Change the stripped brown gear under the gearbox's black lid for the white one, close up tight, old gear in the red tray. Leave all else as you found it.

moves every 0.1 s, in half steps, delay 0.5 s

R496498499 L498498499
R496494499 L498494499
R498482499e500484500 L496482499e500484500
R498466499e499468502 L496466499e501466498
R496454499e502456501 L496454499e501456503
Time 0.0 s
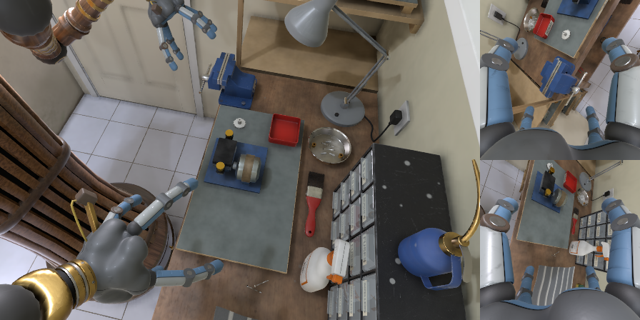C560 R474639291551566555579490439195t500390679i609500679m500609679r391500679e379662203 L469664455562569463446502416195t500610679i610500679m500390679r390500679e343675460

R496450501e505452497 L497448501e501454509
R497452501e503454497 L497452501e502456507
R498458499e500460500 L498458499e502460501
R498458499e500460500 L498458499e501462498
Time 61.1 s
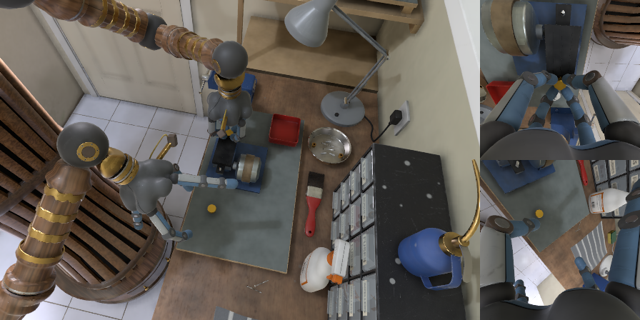C560 R476669314556582488508480402109t500435679i644500659m500564679r354500657e386659245 L500685383500600500430500428018t500520678i520500678m500482678r482499678e436652455

hold
Lt500482489i473502483m503525485r525504484
Lt500491495i487501493m502512493r512503493e509492505
Lt500501500i499500500m500500501r500499500e513484513
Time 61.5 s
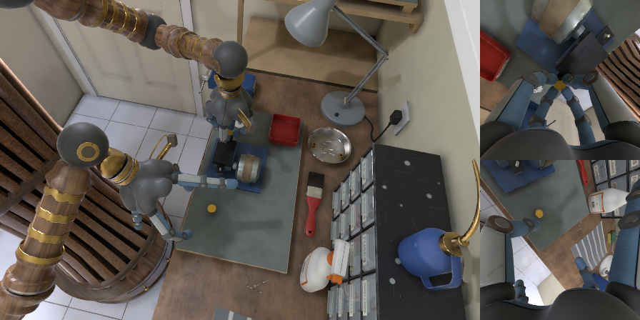C560 R476669314556582488508480402109t500435679i644500659m500564679r354500657e386659245 L500685383500600500481500402018t500520678i520500678m500482678r482499678e436652455

L495498496500508500500i501500500m500499500r499500500
L497498497500516500500t500501500i501500500m500499500r498500500
L496500499500528500500t500502499i501500499m500498499r498500499
L496500499500544500500t500503499i502500499m500498499r497500499e516466527
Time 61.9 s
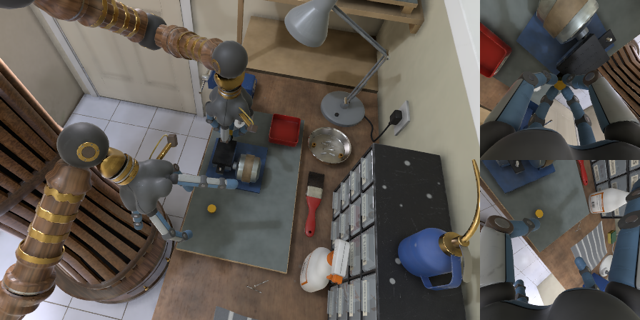C560 R476669314556582488508480402109t500435679i644500659m500564679r354500657e386659245 L500685383500600500481500402019t500520678i520500678m500482678r482499678e436652456

L496498499500566500500t500503500i502501499m500498499
L498498499500590500500i502501500
L498498499498602499500
L498498499498602499500e532430538
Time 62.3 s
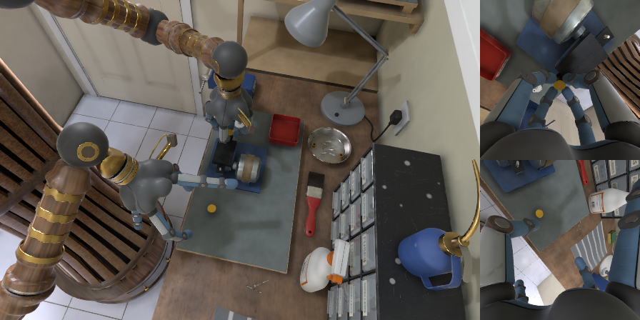C560 R475669314556582488508480402109t500435679i644500659m500564679r354500657e386659245 L500685383500600500470500405023t500522678i523499679m500479679r480499678e438649459

L496498501500602500500
L496498501499602502500
L496498499499600502500
L498498499500596500500
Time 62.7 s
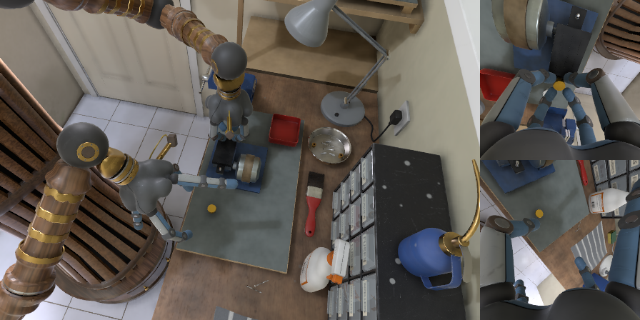C560 R476669314556582488508480402109t500435679i644500659m500564679r354500657e386659245 L500685383500600500418500442028t500524678i524500678m500477678r477499677e443636467

L498498499500592500500e511476506
L496498499500592500500e500500500
L496498499500592500500m500499500r499501501e498504499
L497498501500592500500e501502498
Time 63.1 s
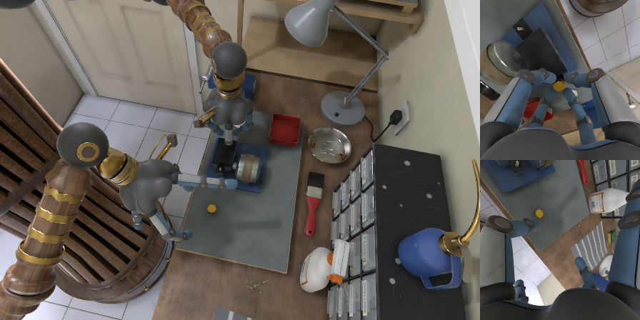C560 R476669314556582488508480402109t500435679i644500659m500564679r354500657e386659245 L500685383500600500401500517028t500525678i524500678m500477678r477499677e450621474

L497498501500592500500e501502498
L498498499500592500500e503502499
L496498499500592500500e503502497
L496498499500594500500m500499501r499500500e503502497
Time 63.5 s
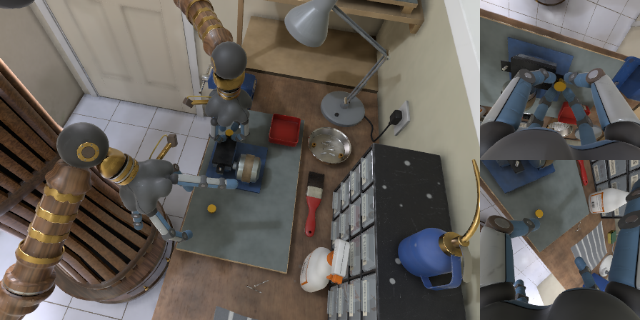C560 R475669314556582488508480402109t500435679i644500659m500564679r354500657e386659244 L500685383500600500437500578028t500525678i525500678m500477678r477499678e451618475

L496498499500594500500e503500499
L498498499500592500500e503500499
L498498499501592498500e501502498
L496498499501592498500e501502498
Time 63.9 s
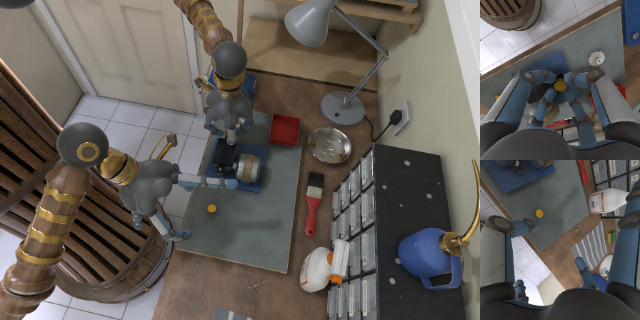C560 R476669314556582488508480402109t500435679i644500659m500564679r354500657e386660245 L500685383500600500504500600029t500525678i525500678m500476678r476500678e451618475

L496498501500592500500e501502498
L497498501500592500500m501499500e501502498
L498498499500592500500e503500499
L496498499500592500500e503500499
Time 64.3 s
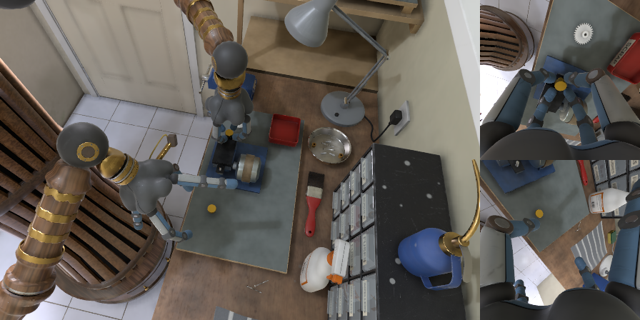C560 R476669314556582488508480402109t500435679i644500659m500564679r354500657e386659245 L500685383500600500570500572030t500525678i525500678m500475679r475500678e451618475

L496498499500592500500e501502498
L496498499501594498500e501502498
L498498499501592498500e500502500
L497498501500564500500e500502500
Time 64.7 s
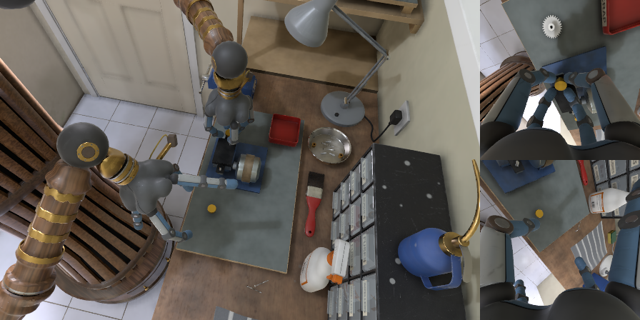C560 R475669314556582488508480402109t500435679i644500659m500564679r354500657e386659244 L500685383500600500600500508030t500525678i525500678m500475679r475500678e451618475

hold
L496498499500504500500
Lt500501500
Lt500500501m499501500
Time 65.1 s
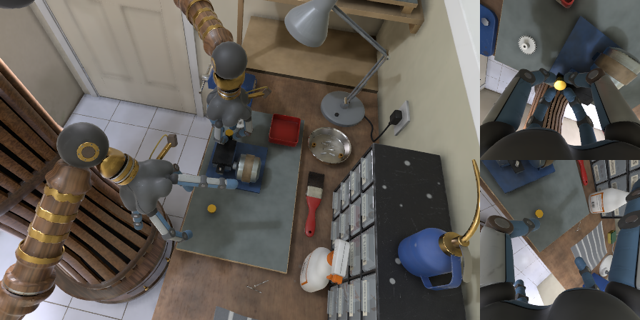C560 R475669314556582488508480402109t500435679i644500659m500564679r354500657e386659244 L500685383500600500580500440031t500525678i525500678m500474679r475500678e451618474

L498498499t500496500i496500500m499505500r504500500e497510497
L498498499500498500500e494520492
L498498499t500495500i496500500m500505500e491526490
Lt500501500i495500500m500505500r504500500e489530490
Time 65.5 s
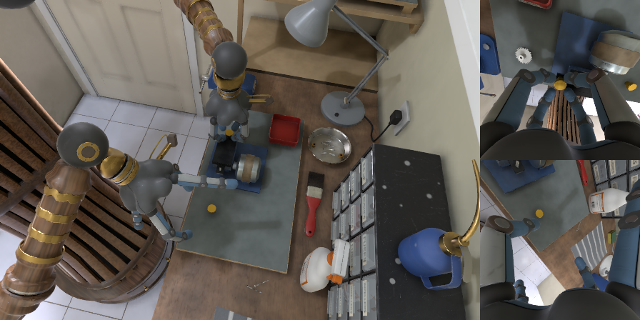C560 R476669314556582488508480402109t500435679i644500659m500564679r354500657e386659245 L500685383500600500573500431031t500525678i525500678m501474679r475500678e451618475

L498498499500494500500t500501500i501500500m500505500r504500500
L496498499500488500500i501500500m501500500
L496498499501474498500t500493497i491500495m500508495r507500496
L498500499501458498500t500487494i482500491m500516490r514500491
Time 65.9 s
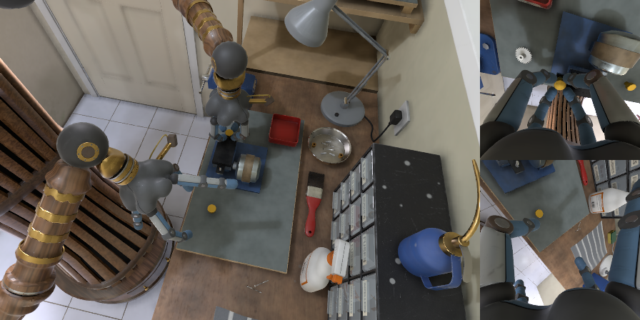C560 R476669314556582488508480402109t500435679i644500659m500564679r354500657e386659244 L500685383500600500573500432023t500522679i522500679m500479679r478500678e450622473

L498498499500434500500t500483491i476500486m499523486r521501486
L498498499500412500500t500483491i475500485m499525485r523501486e477560469
L496498499500406500500t500481489i472500483m500528482r526501483e482550473
L496496501500412500500
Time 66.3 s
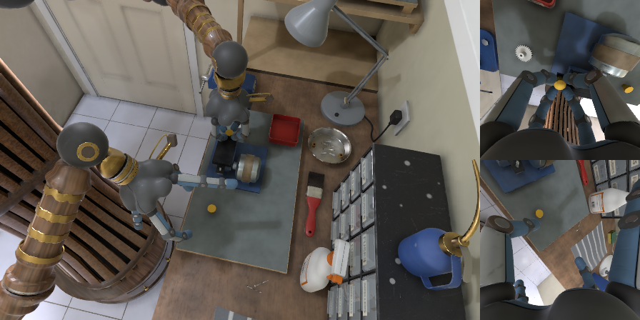C560 R475669314556582488508480402109t500435679i644500659m500564679r354500657e386659245 L500685383500600500580500441022t500522679i522500679m501481679r481499679e448626472

L497496501502416501500i473500483
L498496499502408501500m501527483
L496496499501398498500e473566449
L496496501501400498500e476556452
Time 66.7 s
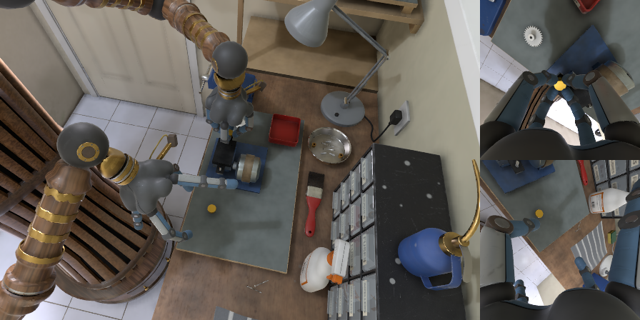C560 R475669314556582488508480402109t500435679i644500659m500564679r354500657e386659245 L500685383500600499600500498018t500520678i519500678m500482678r481499678e443636467

L496498501502404501500e492526474
L496498501502406501500e503504492
L496496501500408500500e504498499
L496496501500408500500e506496502
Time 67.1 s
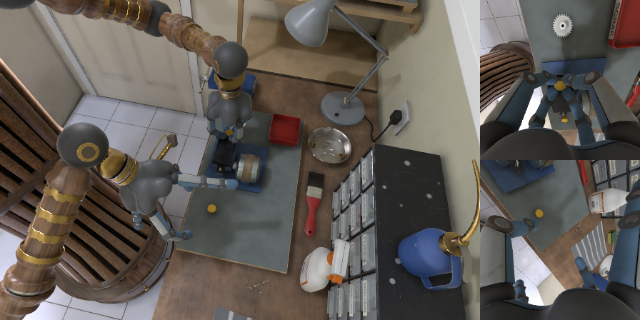C560 R476669313556582488508480402109t500435679i644500659m500564679r354500657e386659245 L500685382500600500576500565018t500520678i519500678m500482678r481499678e437649459

L496498501500408500500e506496502
L496498501500408500500e504496501
L496496501500408500500e504498501
L496498501500408500500e504498501
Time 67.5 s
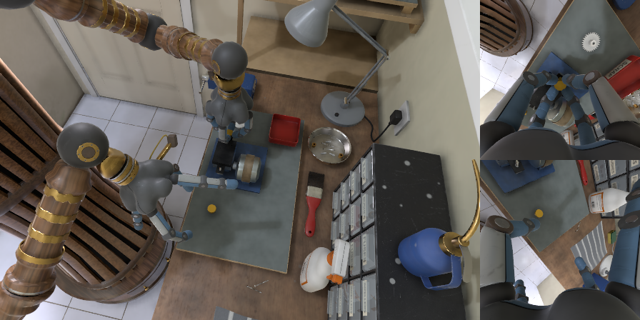C560 R476669313556582488508480402109t500435679i644500659m500564679r354500657e386659245 L500685382500600500513500599018t500520678i519500678m500482678r481499678e436652455

L494498500500408500500e504498501
L494498500500408500500e504496501
L494498500500408500500e504496501
L494498498500408500500e504498499
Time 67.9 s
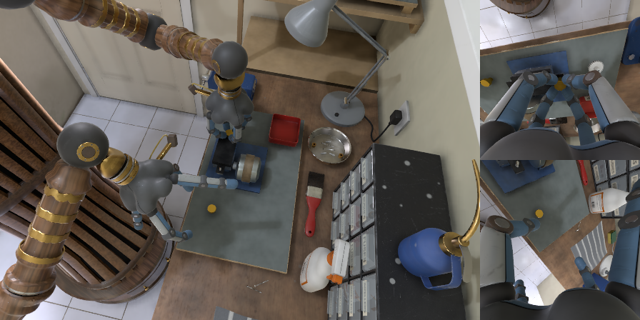C560 R476669314556582488508480402109t500435679i644500659m500564679r354500657e386659245 L500685383500600500444500583018t500519678i519500678m500482678r481499678e436652455

L494498498500408500500e504498499
L494498498500408500500e504498501
L494498498500408500500e504498501
L494498498500408500500e504498501
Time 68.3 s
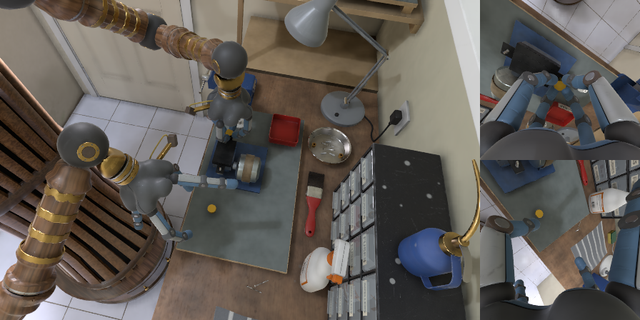C560 R476669314556582488508480402109t500435679i644500659m500564679r354500657e386659245 L500685383500600500403500525018t500519678i519499678m500482678r481499678e436652455

L496498499500408500500e504498501
L496498499500408500500e504498501
L494498498500408500500e502498501
L496498499500422500500e502498501
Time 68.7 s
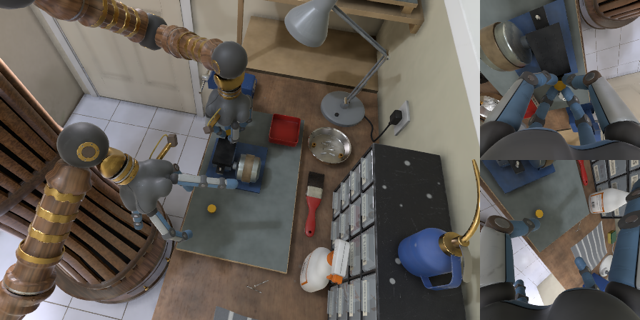C560 R476669314556582488508480402109t500435679i644500659m500564679r354500657e386659245 L500685383500600500411500455018t500519678i519500678m500482678r481499678e436652455

L496498499500458500500
hold
Lt499483490i475500485m500525484r522501486
Lt499481489i473500483m500527482r525501484
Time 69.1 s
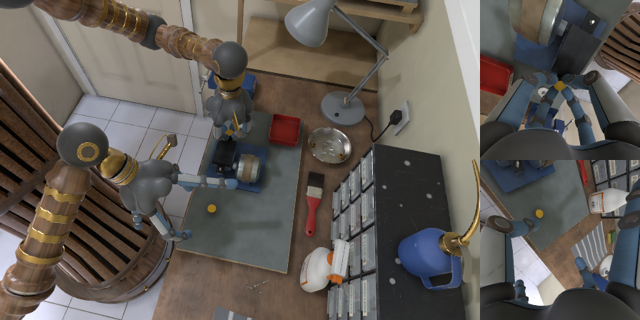C560 R475669314556582488508480402109t500435679i644500659m500564679r354500657e386659245 L500685383500600500463500407018t500519678i519500678m500482678r482499677e436652455

Lt499488493i483500490m500517490r516501491e506492508
Lt500498499i497500499m500503499r503500499e509484516
L496498499500504500500t500501500i501500500m500499500r499500500
L496498499500512500500t500502500i501500500m500499500r499500500e508486513
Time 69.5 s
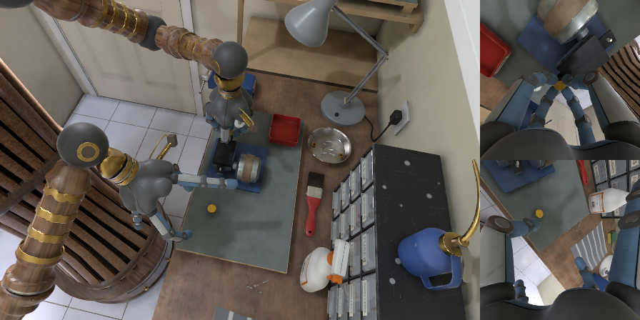C560 R475669314556582488508480402109t500435679i644500659m500564679r354500657e386659245 L500685383500600500481500402018t500519678i519500678m500482678r481499678e436653455

L496500499500522500500i501500499m500499499r498500499
L496498499500538500500t500502499i502501499m500498499r498500499
L498498499498558499500t500502500r497500500
L498498499498584499500i502501500m501498500r498500500e526442541
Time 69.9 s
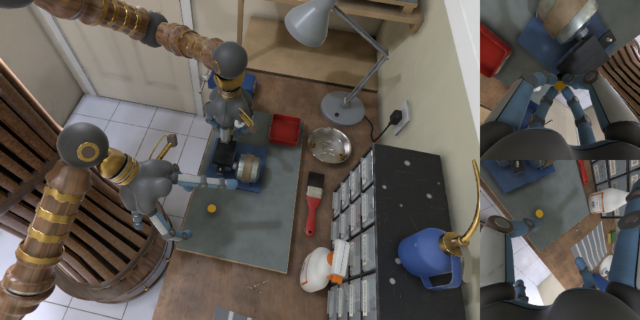C560 R475669314556582488508480402109t500435679i644500659m500564679r354500657e386659245 L500685383500600500480500402021t500521678i521499679m500480679r480499678e437650457

L497498501500600500500i501500500r499500500
L496498501500602500500m500498500r499500500
L498496499499602502500t500501501i501500501r499501501
L498496499499602502500e533430528
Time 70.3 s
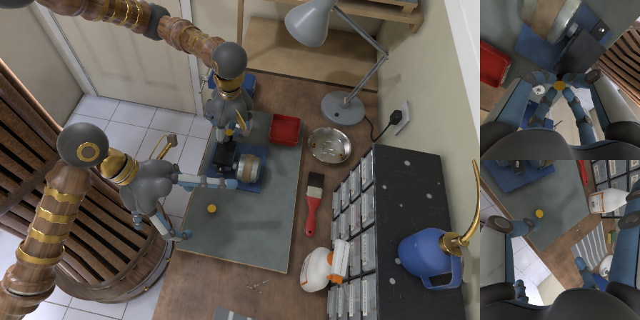C560 R476669314556582488508480402109t500435679i644500659m500564679r354500657e386659245 L500685383500600500452500412026t500523678i523500678m500477678r478499677e440645462

L496498499500600500500r499501501
L496498501498596499500t500501500m500499501
L496498501499594502500r499500500e512474508
L498498499500592500500i501500500e504496499
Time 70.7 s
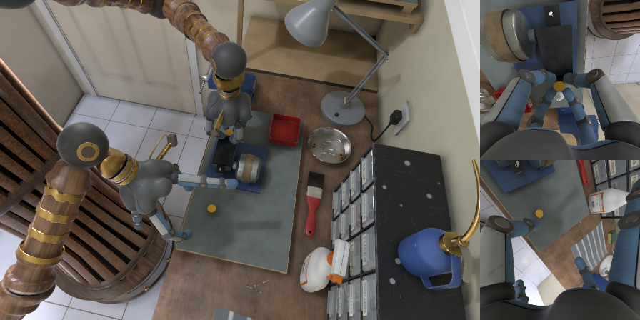C560 R476669314556582488508480402109t500435679i644500659m500564679r354500657e386659245 L500685383500600501404500472028t500524678i524500678m500476678r477499678e447630470

L498498499500592500500e501502498
L498498499500592500500e501502498
L496498499500592500500e503502499
L496498499500592500500e503502499
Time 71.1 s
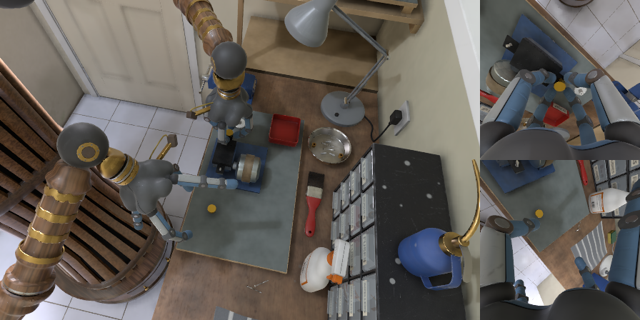C560 R475669314556582488508480402109t500435679i644500659m500564679r354500657e386659245 L500685383500600500411500546031t500525679i525500679m500475679r476500679e451618475

L498498499500592500500e503500499
L498498499500594500500e501502498
L496498501500594500500e501502498
L496498501501592498500e501502498
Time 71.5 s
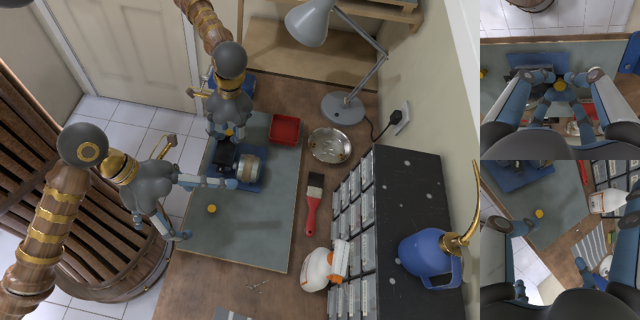C560 R475669314556582488508480402109t500435679i644500659m500564679r354500657e386659244 L500685383500600500464500593031t500525679i525500679m500475679r475500678e451618475

L498498499501592498500e503500499
L498498499500592500500e503500497
L496498499500592500500e503502497
L496498499500592500500e501502498
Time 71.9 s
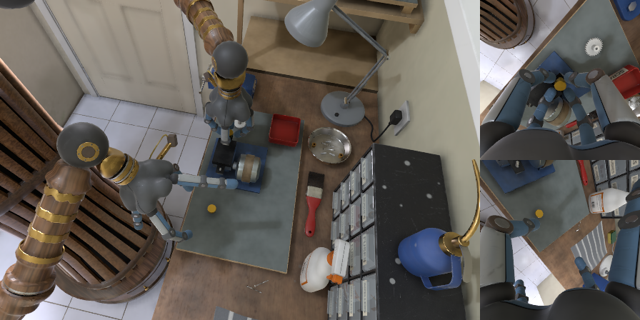C560 R476669314556582488508480402109t500435679i644500659m500564679r354500657e386659245 L500685383500600500535500594031t500525679i525500679m500475679r475500678e451618475

L497498501500592500500e501502498
L497498501501592498500e501502498
L496498499501592498500e503502499
L496498499500592500500e503500499
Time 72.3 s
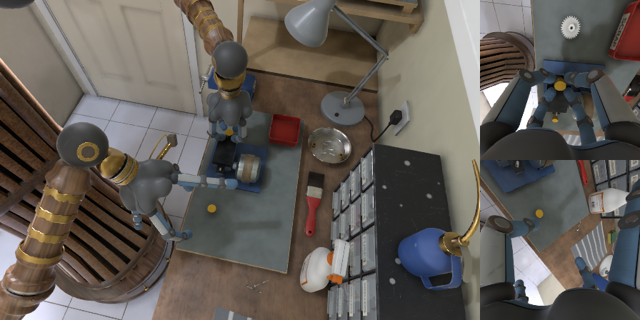C560 R476669314556582488508480402109t500435679i644500659m500564679r354500657e386659245 L500685383500600500588500547031t500525679i525500679m500475679r475500678e451618475

L496498499500594500500e501500498
L498498499500576500500e501502498
L498498499500536500500
hold
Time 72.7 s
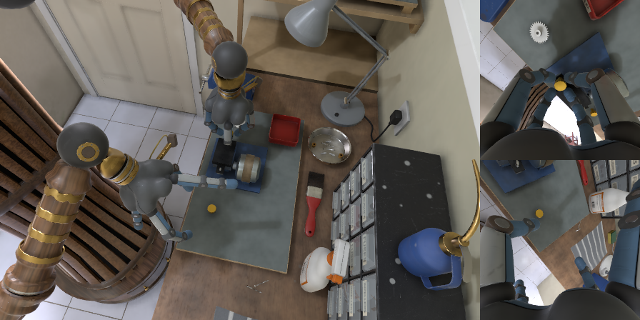C560 R475669314556582488508480402109t500435679i644500659m500564679r354500657e386660245 L500685383500600500597500478031t500525679i525500679m500475679r475500678e451618475

hold
L496498501t500498500i498500500m500503500r501500500e495514496
Lt500495500i495500500m500505500r504500500e488526492
L496498499m500506500e489528490
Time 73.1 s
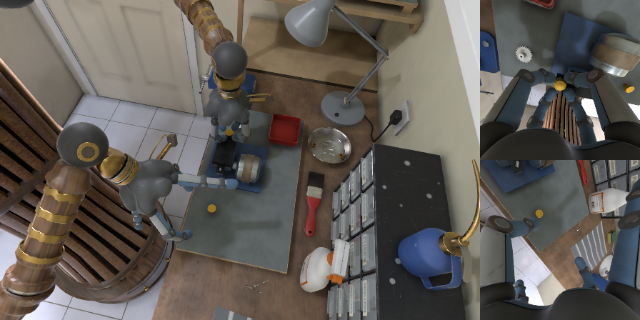C560 R475669314556582488508480402109t500435679i644500659m500564679r354500657e386659245 L500685383500600500573500432031t500525679i525500679m500475679r475500678e451618474

L496498499500498500500t500495500i495500500m500506499r504500500e491526490
L496498499500492500500t500500499i499500500m500506500r505500500e494520492
L496500501500484500500t500501499m500501499
L496500499500470500500r502500500
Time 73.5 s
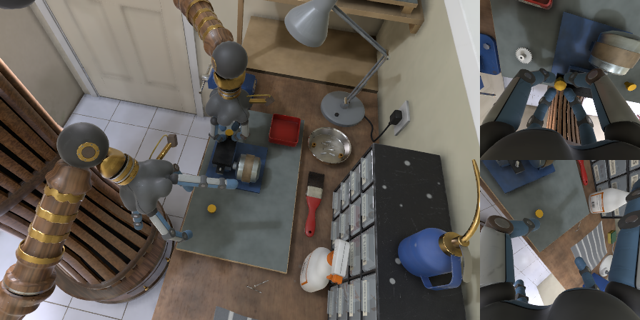C560 R476669314556582488508480402109t500435679i644500659m500564679r354500657e386659245 L500685383500600500573500432027t500523679i524500679m500477679r476500679e450621474

L498498499501452498500t500490496i488500494m500511494r509500495
L498498499501426498500t500482492i477500487m500522487r520500487
L498498499500408500500t500478488i470500481m500530481r528501481
L497498501502408501500e484546473
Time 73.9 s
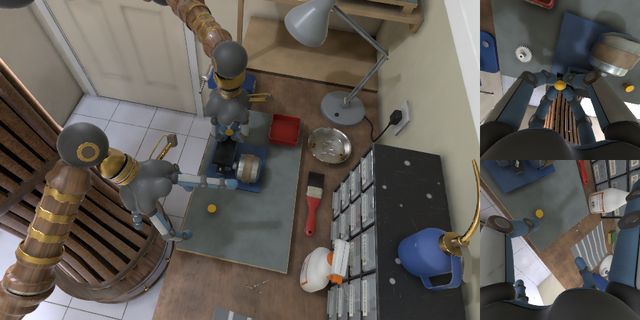C560 R476669314556582488508480402109t500435679i644500659m500564679r354500657e386659245 L500685383500600500577500437022t500523679i522500680m500481680r480500679e448625472

L496498501502414501500i472500482
L496498501500412500500
L496496501500404500500
L496498501502400501500
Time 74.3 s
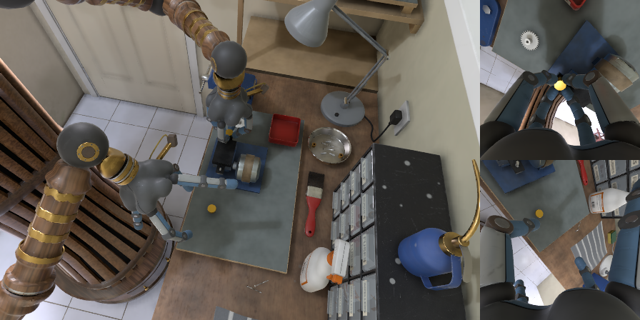C560 R476669314556582488508480402109t500435679i644500659m500564679r354500657e386659245 L500685383500600499599500485018t500520679i520500678m500482678r482499678e444635468

L496498501502402501500e486546459
L496498501502404501500e496522480
L496498501502406501500e502504494
L496498501500408500500e504498501
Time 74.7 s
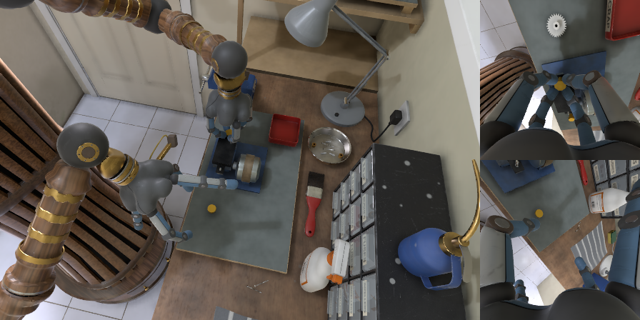C560 R476669313556582488508480402109t500435679i644500659m500564679r354500657e386659245 L500685382500600499585500553018t500520678i519500678m500482678r481499678e438646461

L496498501500408500500e504498501
L496498501500408500500e504498501
L494498500500408500500e504496501
L494498500500408500500e504498501
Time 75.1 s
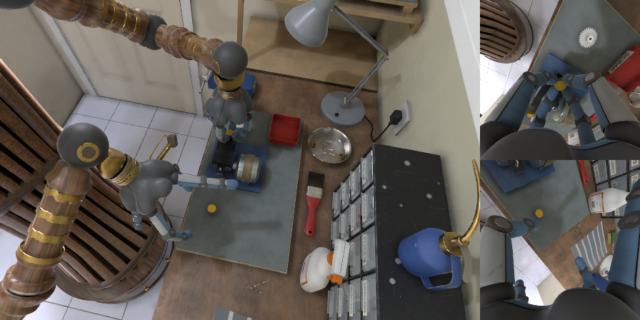C560 R476669313556582488508480402109t500435679i644500659m500564679r354500657e386659245 L500685382500600500525500597018t500520678i519500678m500482678r481499678e436652455

L494498500500408500500e504498499
L494498500500408500500e504498499
L494498500500408500500e504498499
L494498500500408500500e504498499
